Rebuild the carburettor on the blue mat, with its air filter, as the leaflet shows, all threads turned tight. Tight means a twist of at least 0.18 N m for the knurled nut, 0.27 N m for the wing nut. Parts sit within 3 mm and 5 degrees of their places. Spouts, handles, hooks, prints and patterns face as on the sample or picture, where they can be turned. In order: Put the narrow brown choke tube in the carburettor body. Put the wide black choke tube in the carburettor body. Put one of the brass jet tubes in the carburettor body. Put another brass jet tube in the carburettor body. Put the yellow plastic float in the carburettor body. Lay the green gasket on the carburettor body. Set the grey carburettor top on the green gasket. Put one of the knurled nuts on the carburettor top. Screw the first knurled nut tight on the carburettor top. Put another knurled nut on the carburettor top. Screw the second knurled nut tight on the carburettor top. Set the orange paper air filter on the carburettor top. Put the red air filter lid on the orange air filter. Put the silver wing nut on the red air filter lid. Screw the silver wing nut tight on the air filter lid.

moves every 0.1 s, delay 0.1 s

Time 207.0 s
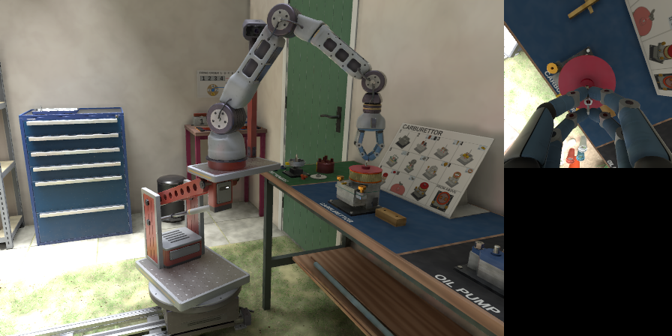C514 R602571574500600499598500482000t519493646i518508646m482507646r482493646e529458606

R500502505500505500500
hold
R500500500
hold
R500503500
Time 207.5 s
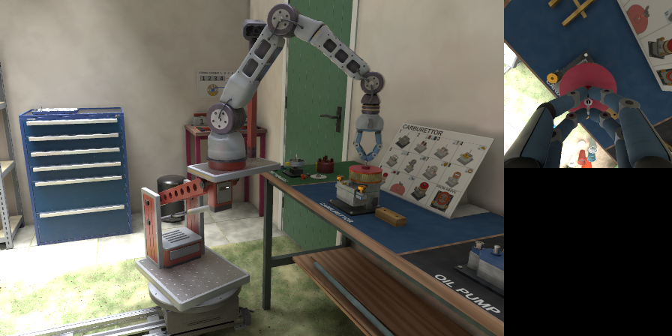C514 R602571575500600499598500478000t519493646i518508646m482507646r482493646e529458606

R501507500
R501508500
R500507500
R500505500
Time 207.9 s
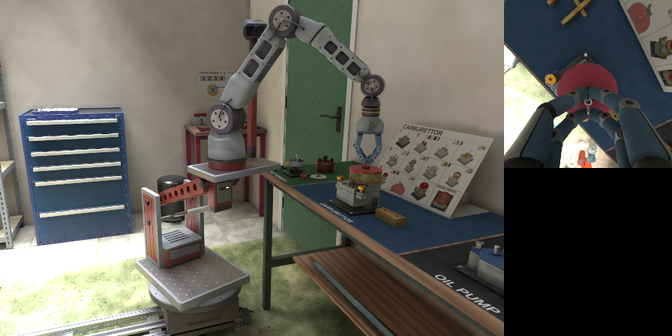C514 R602574575500600499598500478000t519493646i518508646m482507646r482493646e531459606

hold
hold
R500501500500525500500t500512494i500483492m500482492r500518491
R500501500500550500500i500483491m500482491r500519490
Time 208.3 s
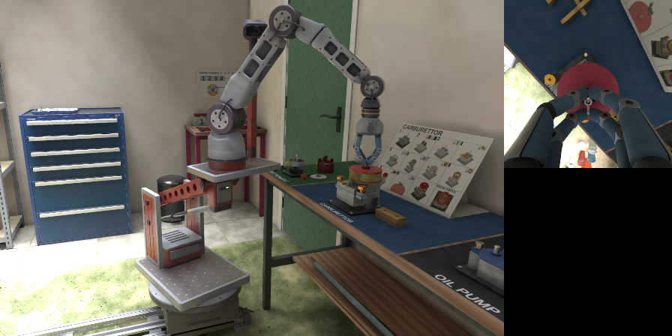C514 R602575575500600499594500466000t519493646i518508646m482507646r482493646e531459606

R500501500500561500500t500513493
R500501500500561500500
R500501500500561499500
R500501500500561499500
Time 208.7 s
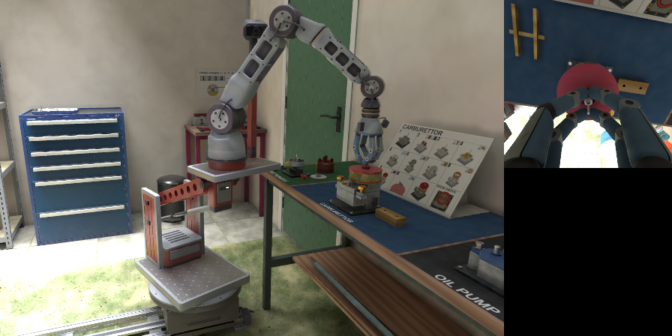C514 R602575575500600500534499406000t519494646i518508646m482507646r482493646e531459606

R500501500500562500500
R501501500500562500500
R500501500500561500500
R500501500500561500500
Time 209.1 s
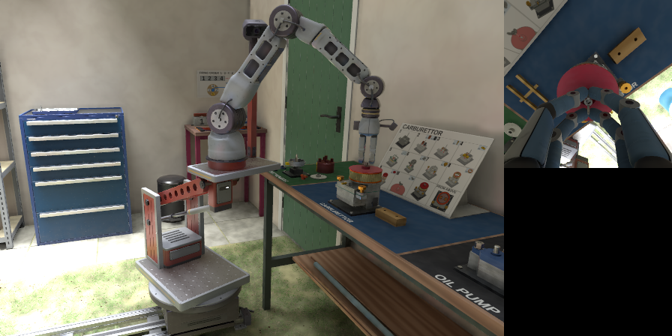C514 R602575575500600500449500414000t519494646i518508646m482507646r482493646e531459606

R500501500500561500500
R500501500500561500500t500509495i500487493m500486493r500514493
R500501500500562500500t500503499i500495498m500495498r500505498
R500500500500558500500t500499500i500501500m500501500r500499500
